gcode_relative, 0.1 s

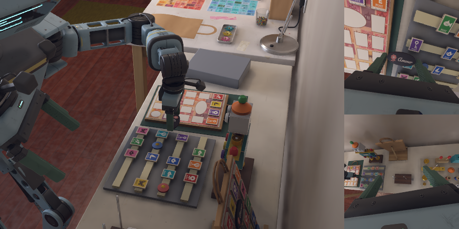R 610 -209 452, 54 36 -76, 50 -87 -5, 110. L 476 358 68, -1 0 -100, 31 -95 0, 77. Base. Camera 1055 -569 951, -42 66 -62, 85 53 -1

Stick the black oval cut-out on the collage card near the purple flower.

T2 G91 G1 X2.5 Y23.9 Z0.4 A0.0 B0.0 C0.0 S71.9
